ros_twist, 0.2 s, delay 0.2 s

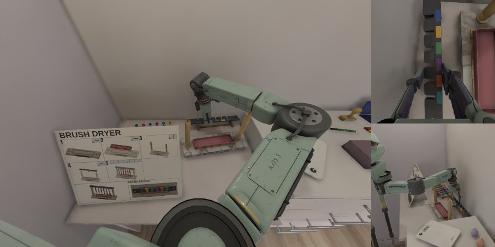R 778 51 73, 17 -22 -96, -92 -39 -8, 39. Base. Camera 234 23 564, 68 20 -71, 28 -96 0

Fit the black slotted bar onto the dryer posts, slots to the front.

twist: {linear: {x: -0.150, y: -0.099, z: 0.146}, angular: {x: 0.31, y: 0.50, z: 0.98}}
gripper: {position: 0.026}
cmd_vel: {linear: {x: 0.000, y: 0.000}, angular: {z: 0.00}}
